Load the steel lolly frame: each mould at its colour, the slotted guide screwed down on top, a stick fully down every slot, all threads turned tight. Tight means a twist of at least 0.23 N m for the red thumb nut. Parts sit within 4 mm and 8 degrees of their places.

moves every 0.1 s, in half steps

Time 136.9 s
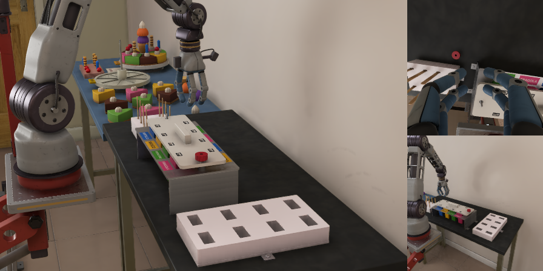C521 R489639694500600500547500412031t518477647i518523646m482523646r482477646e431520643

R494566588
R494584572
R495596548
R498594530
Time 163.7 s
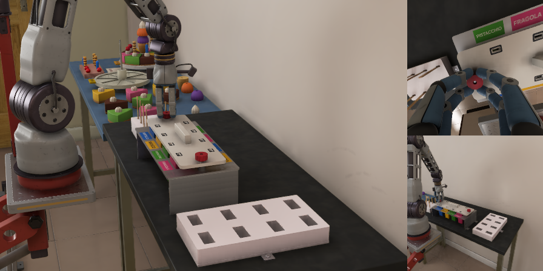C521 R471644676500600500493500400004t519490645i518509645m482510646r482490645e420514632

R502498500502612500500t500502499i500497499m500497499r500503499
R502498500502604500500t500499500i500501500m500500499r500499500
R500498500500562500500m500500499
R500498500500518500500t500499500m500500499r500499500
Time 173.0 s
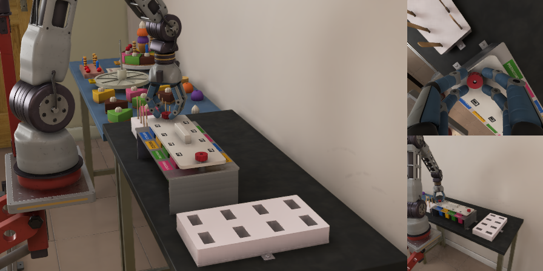C521 R471644677500600500598500478025t519479646i518520646m482520646r482479646e420514632

R500500500500386500500
R500500500500386500500
R500500500500388500500
R500500500498388500500
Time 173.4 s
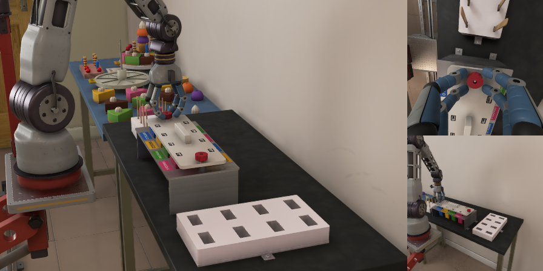C521 R471644677500600500584500554025t519479646i518520646m482520646r482479646e420514632

R500500500498386500500
R500500500500386500500
R500500500500386500500
R500500500500386500500
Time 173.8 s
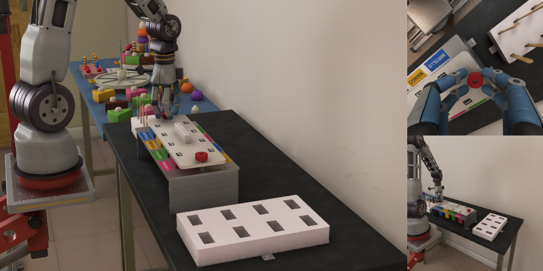C521 R471644677500600500519500598025t519479646i518520646m482520646r482479646e420514632

R500500500500386500500
R500500500500386500500
R500500500498388500500i500499500m500499500
R500500500498388500500t500504500i500496500m500496500r500504500
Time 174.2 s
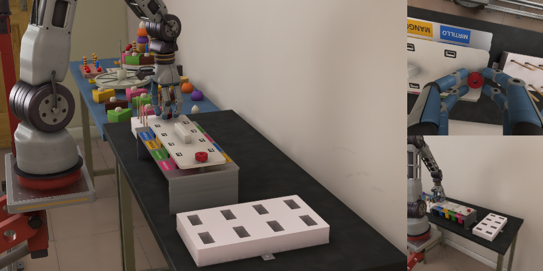C521 R471644677500600500443500582025t519479646i518520646m482520646r482479646e420514632

R500500500500386500500t500507500r500507500
R500500500500386500500t500509500i500496500m500496500r500506500
R500500500500392500500t500504500i500496500m500495500
R500500500500426500500t500503500i500496500r500504500
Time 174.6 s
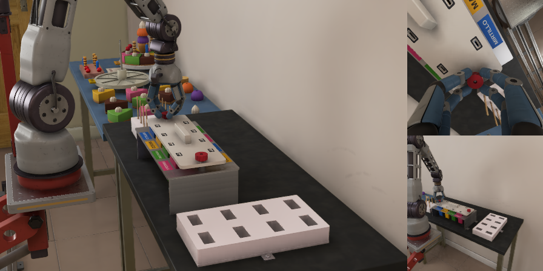C521 R471644677500600500402500520012t519487646i518515646m482515646r482486646e420514632

R500500500500468500500t500498500i500496500m500496500
Rt500502500i500497499m500497499r500503499
Rt500508498i500490496m500490496r500510496
R500500500500506500500t500513495i500484492m500483492r500517492
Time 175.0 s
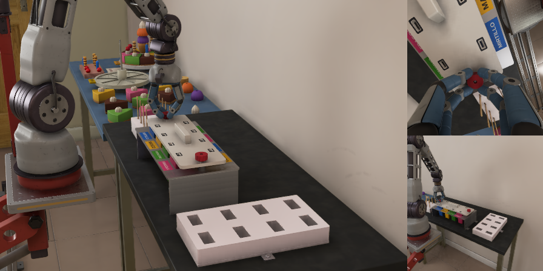C521 R471644677500600500401500514006t519490646i518512646m482511646r482489646e420514632

R500500500500540500500t500508497i500488495m500488495r500512495
R500498500500582500500i500491496m500490496r500509496
R500498500500606500500t500505498i500492497m500492497
R500498500500612500500m500491496
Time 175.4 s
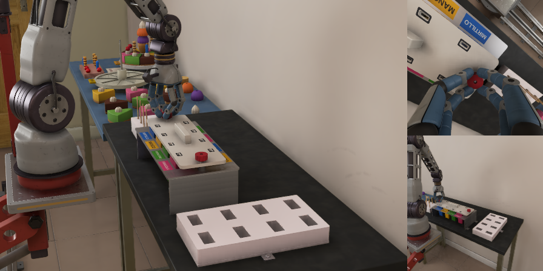C521 R471644677500600500424500565005t519490646i518511645m482511645r482490645e420514632

R500498500500614500500t500506497i500490496m500490496r500510496
R500498500500614500500t499507496i500489495m500489495
R500498500500614500500r500511495
R502498500502612500500
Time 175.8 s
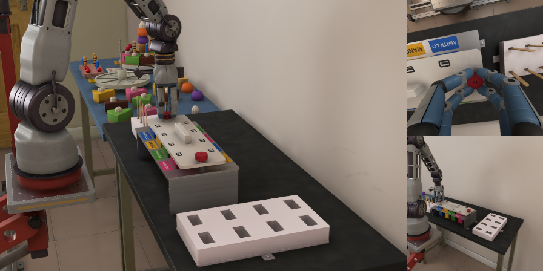C521 R471644677500600499493501600005t519490645i518511645m482511645r482490645e420514633

R502498500502612500500t500509496i500487494m500487494r500513494
R502498500500614500500t500510495i500486493m500485493r500515493
R502498500500614500500t500511495i500485493
R500498500500614500500m500485493
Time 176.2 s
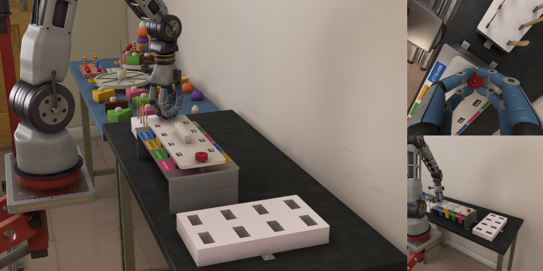C521 R471644677500600500567500575004t519491645i518510645m482510645r482490645e420514633

R500496500500614498500
R502496500500614500500
R502498500502612500500
R502498500502610500500
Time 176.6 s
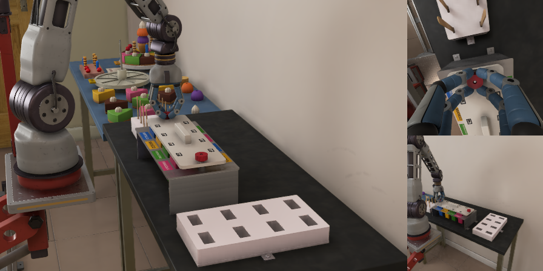C521 R471644677499600500599501514003t519491645i518510645m482510645r482490645e420514633

R500496500500588498500
R500496500500560500500i500487494m500486493
R500496500500544500500
R500498500500540500500t499509496
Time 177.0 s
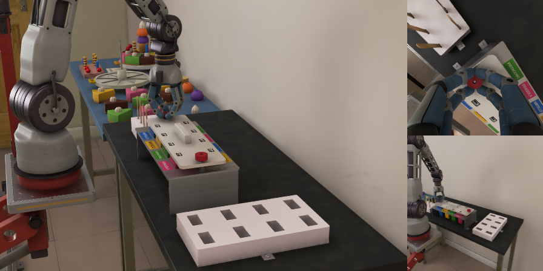C521 R471644677500600500594500466000t519493644i518508644m482510645r482491645e420514633

R500496500500538500500i500490495m500487494r500512494
R500496500500538500500t499505497i500492496m500489495r500510495
R500496500500540500500t499505498m500490496r500509496
R500496500500540500500t499504498i500494497m500491496r500508496
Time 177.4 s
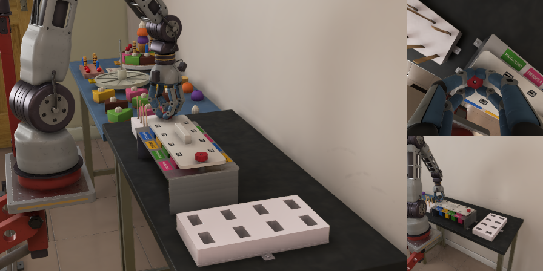C521 R471644677499600500579500439000t519492645i518507644m482510645r482492645e420514633

R500496500500540500500
R500496500500538498500
R500496500500530498500t499506498i500493497m500490496r500509496
R500496500500520500500
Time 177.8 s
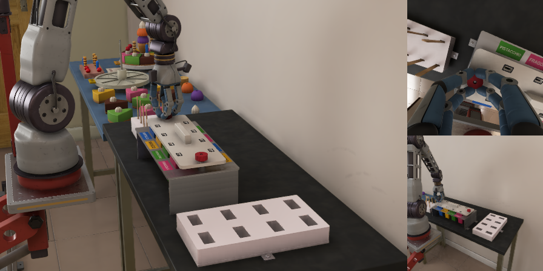C521 R471644677500600500563500423000t519492645i518507644m482509645r482493644e420514633

R502496500500516500500
R502496500500514500500
R500496500500514500500t500505498i500495498m500492497r500506497
R500496500500514500500t500504499i500496498m500493498r500505498
